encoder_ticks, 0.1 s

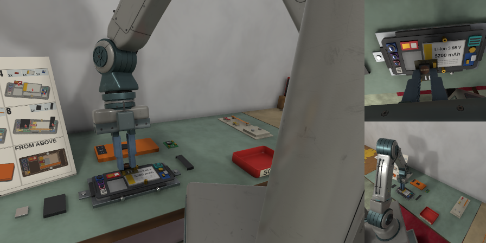R joints -48 30 14 117 1 47 31, 237 354 64, -23 -13 -96, 49 -87 0, 15. Torso joints 482. Base. Camera -196 232 325, 94 1 -34, 3 -100 5
1503,2388,2204,3378,2063,2584,2396,15,482,0,0,2048

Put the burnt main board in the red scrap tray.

1573,2340,2194,3425,2058,2594,2325,10,482,0,0,2048
